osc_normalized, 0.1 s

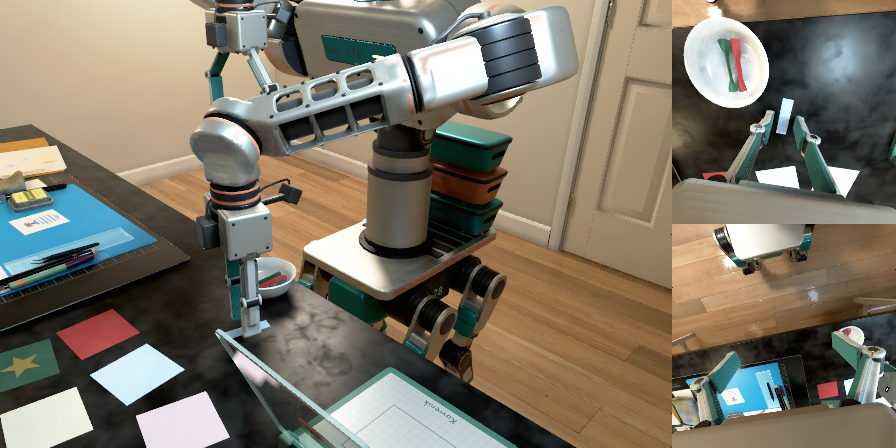R 495 7 979, 0 0 -100, 0 100 0, 144. L 691 269 776, 0 0 -100, 27 96 0, 36. Camera 1064 839 1244, -63 -65 -43, -72 69 1

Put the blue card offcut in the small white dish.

[0.000, 0.000, 0.000, 0.000, 0.000, 0.000, -1.00, 0.002, 0.001, -0.014, 0.000, 0.000, 0.000, 0.51]
